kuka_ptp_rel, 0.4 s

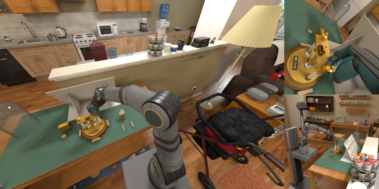R joints 1 14 32 103 13 32 -33, 456 270 163, 0 0 -100, 61 79 0, 13, tips 7 27 104, 20 52 105, 5 54 105. Torso joints 531. Base. Camera 16 129 659, 68 -27 -68, -37 -93 0

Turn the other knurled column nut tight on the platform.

PTP_REL {A1 5.10, A2 2.59, A3 4.22, A4 -2.15, A5 6.29, A6 3.54, A7 -14.92}
GRIP(0.0)
SET_thumb({thumb_x 1.7, thumb_y 2.5, thumb_z -1.2})
SET_index({index_x 0.1, index_y -1.3, index_z -0.5})
SET_middle({middle_x 0.1, middle_y -1.4, middle_z -0.9})
